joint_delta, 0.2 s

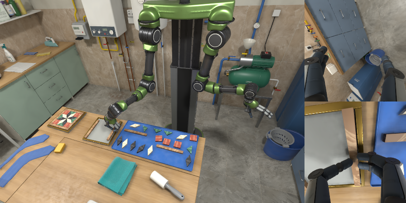R joints 19 8 88 -37 -82 -109, 498 -435 882, 2 0 -100, -1 100 0, 9, tips 0 -14 129, 12 12 131, -12 12 131. L joints 74 -18 124 -12 -100 -15, 156 584 952, 17 68 -71, -48 -58 -66, 126, tips 0 75 145, 12 -74 147, -12 -74 147. Torso joints 728. Base. Camera 1182 211 1874, -70 -30 -65, -32 94 -9

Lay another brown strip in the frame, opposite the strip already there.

R499499487498511510491t500507496i500494497m500494497 B500500500
